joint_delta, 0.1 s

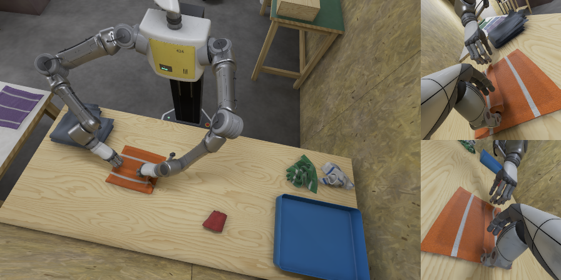R joints 46 69 -66 111 87 -31 -26, 592 -244 70, 9 10 -99, 38 92 13, 50, tips 13 18 134, 24 83 135, 6 84 135, -12 85 131. L joints 88 32 -125 84 23 16 58, 630 -39 69, 5 -13 -99, -2 99 -13, 50, tips 13 -18 134, 25 -84 135, 6 -84 135, -11 -85 131. Torso joints 771. Base. Camera 874 257 1150, -43 0 -90, -17 98 8

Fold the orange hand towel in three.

R468529495570375538566501t500500500i500500500m500500500r500500500 L460561572615456370462501t500500500i500500500m500500500r500500500 B500500500
